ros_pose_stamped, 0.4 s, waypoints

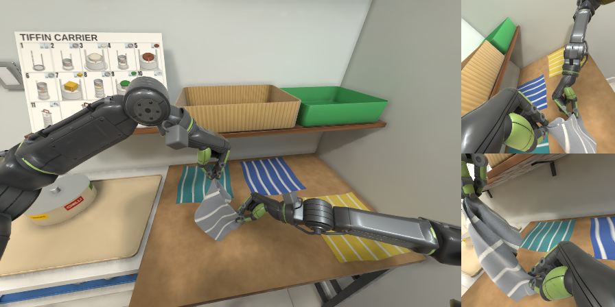R 389 -81 885, -9 81 -57, 99 11 1, 0, tips 15 38 125, 25 49 125, 3 46 125, -10 42 56, -22 41 51. L 411 -22 1057, 0 -1 -100, -34 94 -1, 0, tips 16 -34 124, 24 -46 124, 4 -42 123, -10 -43 56, -22 -41 51. Base. Head -9 34. Camera 109 -14 1325, 81 -12 -57, -15 -99 0
right_pose: {position: {x: 0.3891, y: -0.0813, z: 0.8852}, orientation: {x: -0.589, y: -0.664, z: -0.311, w: 0.341}}
right_gripper: {position: 0.0000}
right_thumb: {thumb_x: 0.0155, thumb_y: 0.0382, thumb_z: 0.1246}
right_index: {index_x: 0.0247, index_y: 0.0487, index_z: 0.1252}
right_middle: {middle_x: 0.0026, middle_y: 0.0459, middle_z: 0.1248}
right_ring: {ring_x: -0.0096, ring_y: 0.0416, ring_z: 0.0563}
right_little: {little_x: -0.0216, little_y: 0.0411, little_z: 0.0512}
left_pose: {position: {x: 0.4114, y: -0.0223, z: 1.0572}, orientation: {x: -0.175, y: 0.985, z: -0.004, w: 0.001}}
left_gripper: {position: 0.0000}
left_thumb: {thumb_x: 0.0163, thumb_y: -0.0342, thumb_z: 0.1236}
left_index: {index_x: 0.0241, index_y: -0.0463, index_z: 0.1244}
left_middle: {middle_x: 0.0036, middle_y: -0.0425, middle_z: 0.1233}
left_ring: {ring_x: -0.0097, ring_y: -0.0426, ring_z: 0.0558}
left_little: {little_x: -0.0217, little_y: -0.0415, little_z: 0.0510}
base: {forward: 0.0000, left: 0.0000, turn_left: 0.000}
head: {pan: -0.150, tilt: 0.602}

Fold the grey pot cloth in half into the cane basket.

right_pose: {position: {x: 0.3905, y: -0.0950, z: 0.8903}, orientation: {x: -0.603, y: -0.679, z: -0.289, w: 0.303}}
right_thumb: {thumb_x: 0.0170, thumb_y: 0.0580, thumb_z: 0.1169}
right_index: {index_x: 0.0208, index_y: 0.0394, index_z: 0.1212}
right_middle: {middle_x: 0.0047, middle_y: 0.0385, middle_z: 0.1204}
right_ring: {ring_x: -0.0106, ring_y: 0.0436, ring_z: 0.0553}
right_little: {little_x: -0.0211, little_y: 0.0408, little_z: 0.0519}
left_pose: {position: {x: 0.4124, y: -0.0182, z: 1.0531}, orientation: {x: -0.224, y: 0.975, z: -0.010, w: 0.007}}
left_thumb: {thumb_x: 0.0169, thumb_y: -0.0495, thumb_z: 0.1182}
left_index: {index_x: 0.0201, index_y: -0.0370, index_z: 0.1209}
left_middle: {middle_x: 0.0053, middle_y: -0.0376, middle_z: 0.1202}
left_ring: {ring_x: -0.0098, ring_y: -0.0428, ring_z: 0.0554}
left_little: {little_x: -0.0211, little_y: -0.0406, little_z: 0.0517}
base: {forward: 0.0001, left: 0.0004, turn_left: 0.000}
